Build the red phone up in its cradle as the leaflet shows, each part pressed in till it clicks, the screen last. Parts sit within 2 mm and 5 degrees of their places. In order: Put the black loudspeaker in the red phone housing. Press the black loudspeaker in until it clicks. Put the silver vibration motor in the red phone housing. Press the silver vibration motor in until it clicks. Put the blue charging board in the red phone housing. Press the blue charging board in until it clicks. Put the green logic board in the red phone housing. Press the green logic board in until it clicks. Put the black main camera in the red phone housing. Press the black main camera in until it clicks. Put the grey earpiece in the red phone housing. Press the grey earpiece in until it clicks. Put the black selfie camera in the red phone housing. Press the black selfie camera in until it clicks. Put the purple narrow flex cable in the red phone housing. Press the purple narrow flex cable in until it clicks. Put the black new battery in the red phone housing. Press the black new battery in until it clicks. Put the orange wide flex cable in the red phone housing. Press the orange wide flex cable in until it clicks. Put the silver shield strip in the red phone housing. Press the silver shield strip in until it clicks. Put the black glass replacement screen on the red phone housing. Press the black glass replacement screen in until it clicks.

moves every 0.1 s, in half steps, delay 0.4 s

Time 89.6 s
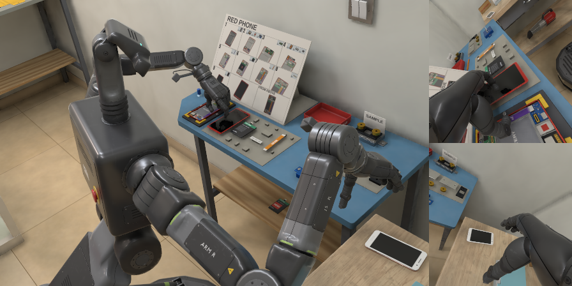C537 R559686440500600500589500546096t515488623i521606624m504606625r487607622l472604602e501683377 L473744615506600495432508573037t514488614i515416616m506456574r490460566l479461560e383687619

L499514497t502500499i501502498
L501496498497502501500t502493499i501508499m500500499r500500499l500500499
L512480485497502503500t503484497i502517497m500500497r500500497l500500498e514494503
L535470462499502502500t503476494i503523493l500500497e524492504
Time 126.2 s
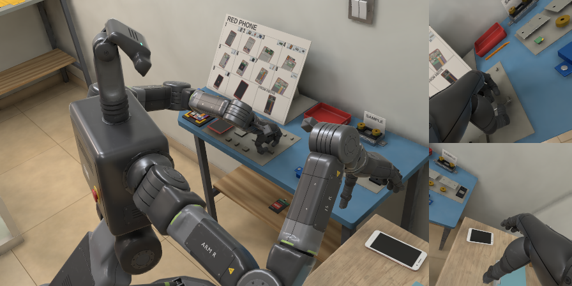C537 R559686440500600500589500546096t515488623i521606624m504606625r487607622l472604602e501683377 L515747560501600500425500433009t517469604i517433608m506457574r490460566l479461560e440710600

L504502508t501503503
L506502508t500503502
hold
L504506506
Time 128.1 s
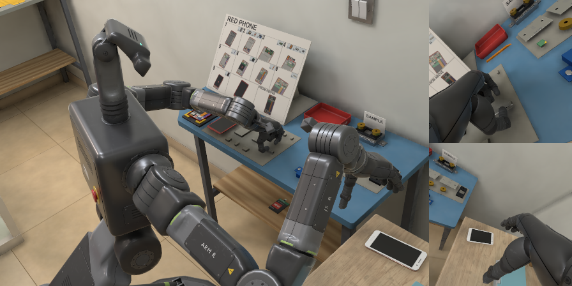C537 R559686440500600500589500546096t515488623i521606624m504606625r487607622l472604602e501683377 L517746562500600500425500433014t517474607i517433608m506457574r490460566l479461560e441709600

Lt501496500
hold
hold
L501502504e504492501
L501498504t500498500
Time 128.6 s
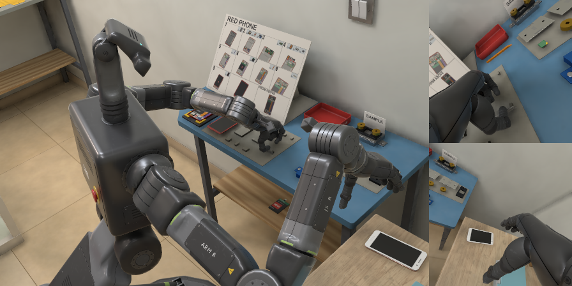C537 R559686440500600500589500546096t515488623i521606624m504606625r487607622l472604602e501683377 L517746562500600500425500433014t518474607i517433608m506457574r490460566l479461560e441709600

L501494504
L498490499500500500500t499501499
L491490495
L485492488t499502500
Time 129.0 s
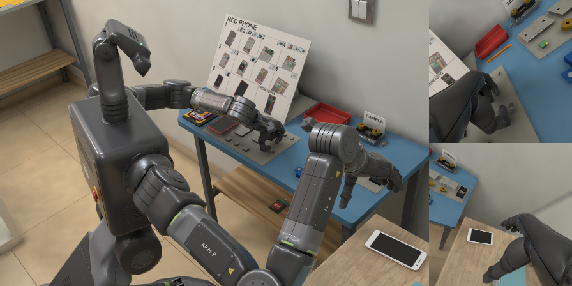C537 R559686440500600500589500546096t515488623i521606624m504606625r487607622l472604602e501683377 L518746563500600500425500433011t518471607i517433608m506457574r490460566l479461560e441709600

L481496487
L481500487t500501500
L486508491
L492512497
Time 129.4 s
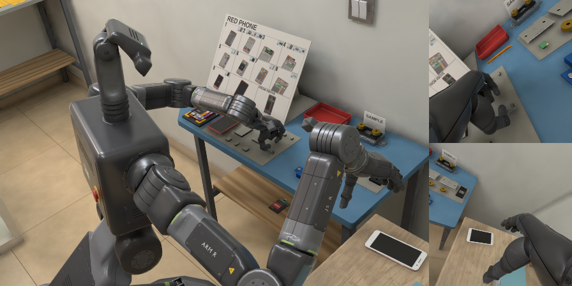C537 R559686440500600500589500546096t515488623i521606624m504606625r487607622l472604602e501683377 L517745562500600500425500433012t517472606i517433608m506457574r490460566l479461560e441708600

hold
hold
hold
L502500505
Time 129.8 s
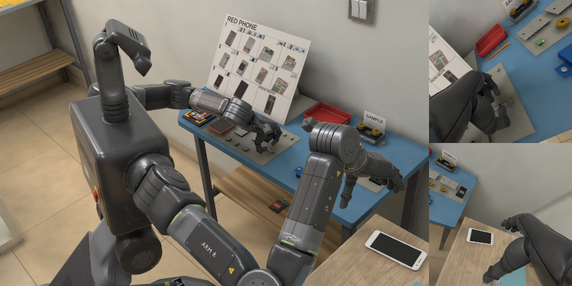C537 R559686440500600500589500546096t515488623i521606624m504606625r487607622l472604602e501683377 L514746560500600500425500433012t517472606i517433608m506457574r490460566l479461560e441709600

L506500508
L506500508
L504498506
L502498505
L502498505
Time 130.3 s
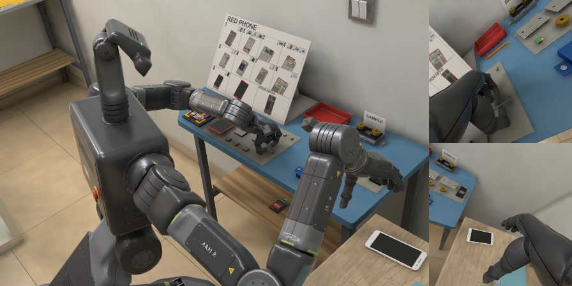C537 R559686440500600500589500546096t515488623i521606624m504606625r487607622l472604602e501683377 L515747560500600500425500433012t517472606i517433608m506457574r490460566l479461560e441709600

L502498505
L502498505
L501500503
L500504500
